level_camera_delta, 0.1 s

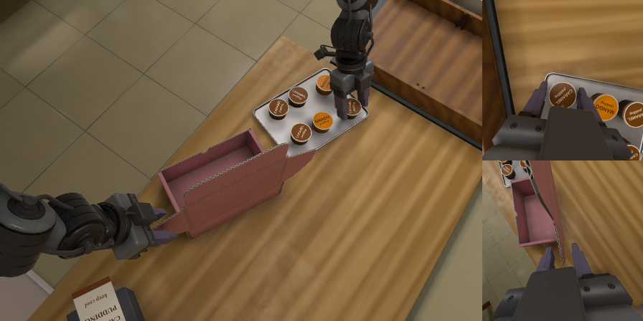R -126 732 195, 43 87 23, 47 0 -88, 36. L 298 892 546, 23 92 -32, -82 0 -58, 59. Base. Camera 1721, 2 91 41, 100 -2 0

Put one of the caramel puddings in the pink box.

R500500500 L500500500500500500497 B500500500
